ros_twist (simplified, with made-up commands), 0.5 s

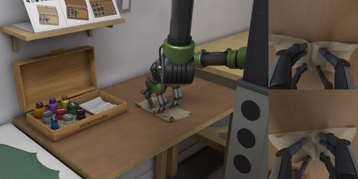R 430 -116 838, -2 12 -99, -100 -2 2, 33, tips 0 -26 145, 12 24 146, -12 25 147. L 428 -34 838, -2 -12 -99, 100 2 -2, 31, tips 0 24 145, 12 -23 146, -12 -25 147. Base. Camera -586 964 1527, 70 -60 -39, -64 -76 1

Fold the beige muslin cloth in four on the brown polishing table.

right_twist: {linear: {x: 0.012, y: 0.000, z: 0.001}, angular: {x: 0.00, y: 0.00, z: 0.00}}
right_gripper: {position: 0.000}
right_thumb: {thumb_x: 0.000, thumb_y: 0.053, thumb_z: -0.022}
right_index: {index_x: 0.000, index_y: -0.048, index_z: -0.016}
right_middle: {middle_x: 0.000, middle_y: -0.048, middle_z: -0.016}
left_twist: {linear: {x: 0.011, y: -0.001, z: 0.001}, angular: {x: 0.00, y: 0.00, z: 0.00}}
left_gripper: {position: 0.000}
left_thumb: {thumb_x: 0.000, thumb_y: -0.055, thumb_z: -0.022}
left_index: {index_x: 0.000, index_y: 0.048, index_z: -0.015}
left_middle: {middle_x: 0.000, middle_y: 0.044, middle_z: -0.016}
cmd_vel: {linear: {x: 0.000, y: 0.000}, angular: {z: 0.000}}
